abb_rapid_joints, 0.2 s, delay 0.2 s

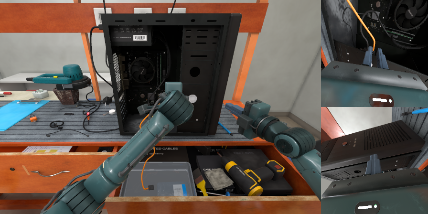R joints 22 38 -9 113 43 -34 -86, 595 -248 1105, 93 37 -2, -2 -1 -100, 0. L joints 54 -7 -45 94 -16 -86 -47, 605 -38 1135, 95 -2 -32, 32 -1 95, 14. Torso joints 406. Base. Head 0 29. Camera 120 -1 1361, 88 0 -48, 0 -100 0
T_ROB_R: MoveAbsJ [21.7,38.3,-8.7,112.8,42.9,-34.1,-85.6], vmax, fine, tool0;
T_ROB_R: g_MoveTo 0.0;
T_ROB_L: MoveAbsJ [54.3,-6.9,-45.0,94.2,-15.8,-85.9,-46.9], vmax, fine, tool0;
T_ROB_L: g_MoveTo 14.3;
Set_torso [405.6];
Set_base [0.0,0.0,0.0];
Set_head [0.1,28.5];

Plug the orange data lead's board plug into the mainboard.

T_ROB_R: MoveAbsJ [28.5,49.8,-22.0,118.6,59.9,-41.4,-94.4], vmax, fine, tool0;
T_ROB_R: g_MoveTo 30.0;
T_ROB_L: MoveAbsJ [38.5,6.4,-39.7,121.1,-15.4,-76.1,-39.2], vmax, fine, tool0;
Set_base [0.0,0.1,0.0];
